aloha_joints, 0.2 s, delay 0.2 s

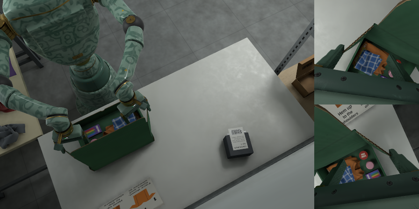R joints 99 18 -93 58 105 -95 86, 665 -163 1102, 35 -10 -93, -26 -97 0, 101. L joints 101 13 -97 54 110 -94 85, 666 141 1105, 32 9 -94, 26 -97 -1, 100. Torso joints 386. Base. Camera 1071 83 2210, -35 13 -93, 46 89 -5
[1.771, 0.231, -1.689, 0.936, 1.920, -1.643, 1.480, 0.91, 1.733, 0.309, -1.618, 1.020, 1.839, -1.661, 1.500, 0.91, 0.386, 0.000, 0.000, 0.000]

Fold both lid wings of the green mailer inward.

[1.772, 0.274, -1.685, 1.006, 1.900, -1.624, 1.459, 0.88, 1.736, 0.390, -1.631, 1.195, 1.750, -1.604, 1.545, 0.89, 0.386, 0.000, 0.000, 0.000]
